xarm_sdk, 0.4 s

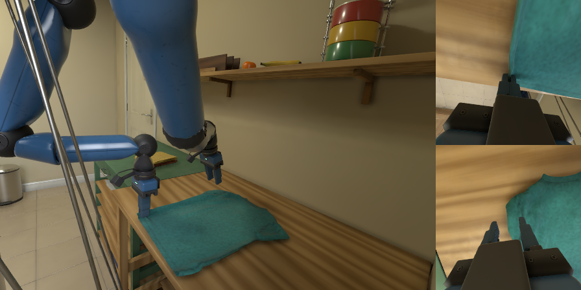R 553 169 76, 29 0 -96, 0 -100 0, 43. L 243 153 25, 0 0 -100, 0 -100 0, 4. Base. Camera 6 -445 397, 65 73 -21, 75 -65 8
right.set_servo_cartesian([553.2, 168.8, 75.7, -179.9, -16.7, 0.2])
right.set_gripper_position(391)
left.set_servo_cartesian([243.1, 152.9, 24.9, 179.8, 0.1, 0.2])
left.set_gripper_position(32)
base.move(0.0, 0.0, 0.0)

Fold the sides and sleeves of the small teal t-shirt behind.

right.set_servo_cartesian([551.3, 174.8, 45.8, -179.9, -15.4, 0.1])
right.set_gripper_position(364)
left.set_servo_cartesian([243.2, 153.1, 25.0, 179.8, 0.1, 0.2])
left.set_gripper_position(52)
base.move(-0.1, 0.0, 0.0)
